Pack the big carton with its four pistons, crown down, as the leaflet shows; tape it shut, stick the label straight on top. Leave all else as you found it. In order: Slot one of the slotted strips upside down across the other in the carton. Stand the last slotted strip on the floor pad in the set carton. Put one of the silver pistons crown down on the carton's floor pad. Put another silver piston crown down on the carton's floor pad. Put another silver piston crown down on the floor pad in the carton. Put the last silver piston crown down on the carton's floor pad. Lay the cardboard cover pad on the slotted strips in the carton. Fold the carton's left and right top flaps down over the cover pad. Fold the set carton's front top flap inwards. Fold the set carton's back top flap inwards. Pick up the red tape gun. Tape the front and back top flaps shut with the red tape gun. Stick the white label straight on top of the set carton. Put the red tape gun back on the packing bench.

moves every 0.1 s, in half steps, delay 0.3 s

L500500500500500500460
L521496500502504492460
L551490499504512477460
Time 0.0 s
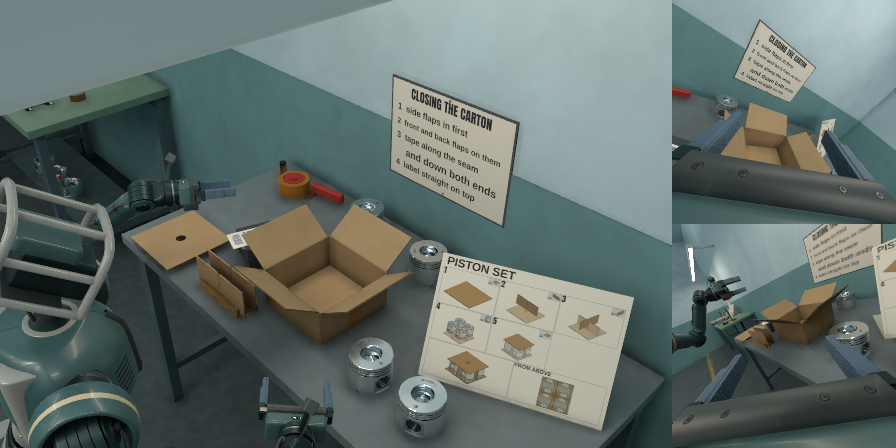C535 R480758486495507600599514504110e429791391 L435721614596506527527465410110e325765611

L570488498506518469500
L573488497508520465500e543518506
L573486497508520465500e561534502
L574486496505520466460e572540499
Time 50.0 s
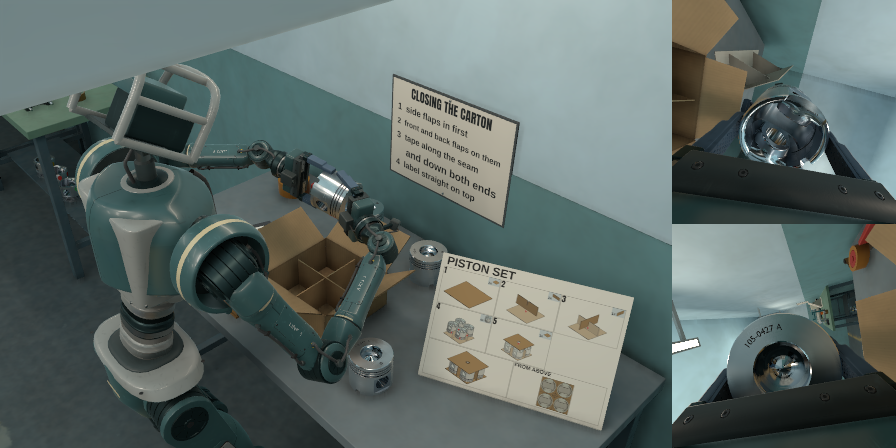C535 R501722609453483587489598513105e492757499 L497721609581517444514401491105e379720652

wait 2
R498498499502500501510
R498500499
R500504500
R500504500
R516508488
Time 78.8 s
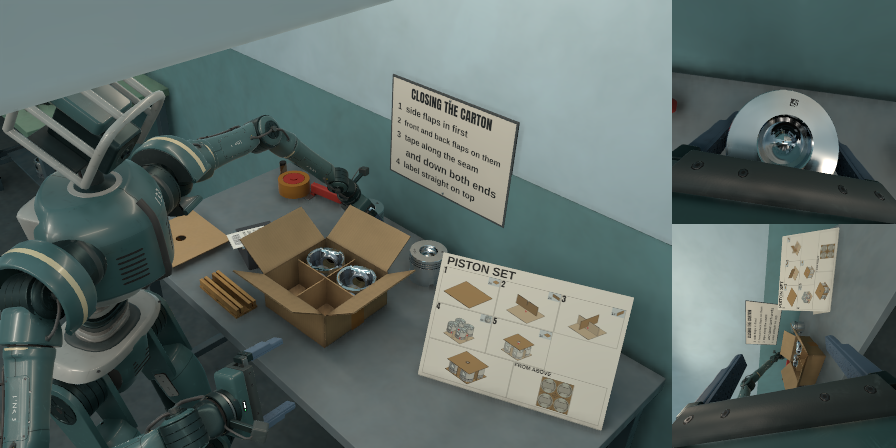C535 R478721458563520575515592463110e374742415 L527798691547582533558500418110e452702647

hold
L500500500500500500484
hold
hold
hold
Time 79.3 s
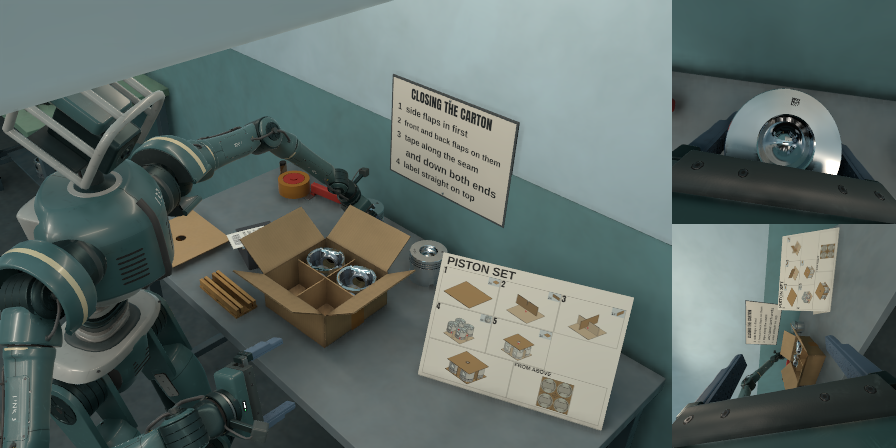C535 R478721458563520575515592463110e375742415 L527798691547582533558500418110e452703646

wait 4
L500474500e478488515
L504446497499502502500
L520420488501506503500
L537412463502512505500
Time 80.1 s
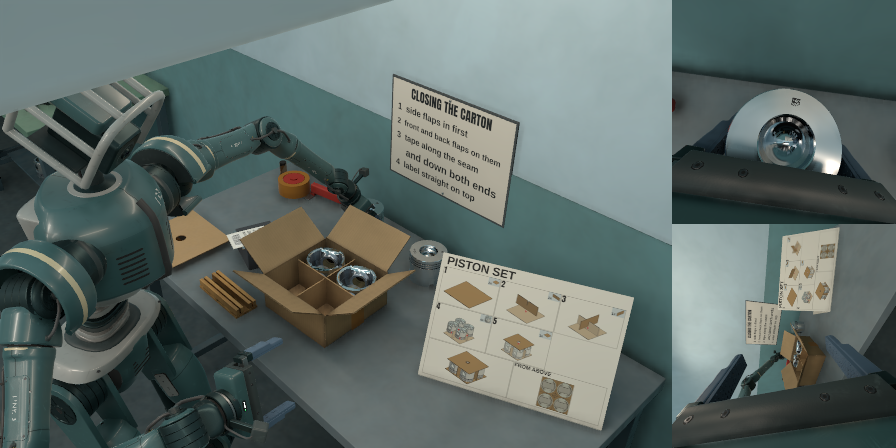C535 R478721458563520575515592463110e375742415 L527798691547582533558500418105e452703646

L554418445504518509500
L562426439506522510500
L568430433505522512500
L568432433505522512500
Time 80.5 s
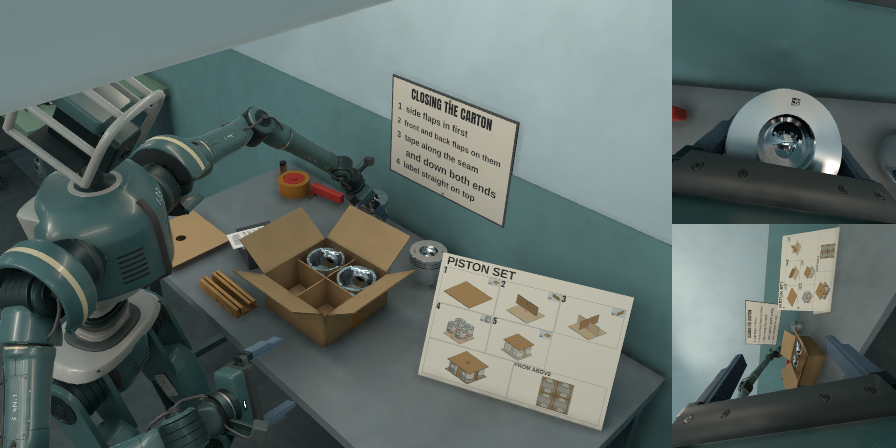C535 R478721458563520575515592463110e374742415 L530786687545583531554503416105e446697651

L564432431501520510500
L554432429498516508500
L539430423489508499500
L525430418481498489500
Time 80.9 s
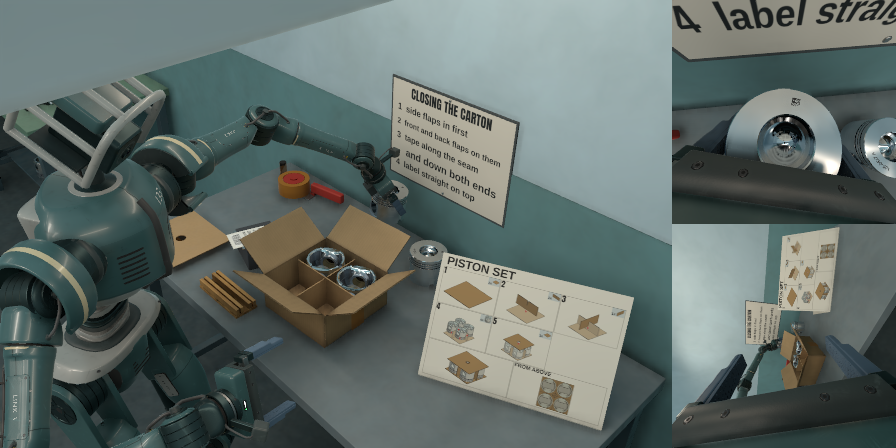C535 R478721458563520575515592463110e374742415 L544772674542586528539510408105e452696647

L512432417475488484500
L505432413473486483500
L495438410477488485500
L488444406480490486500
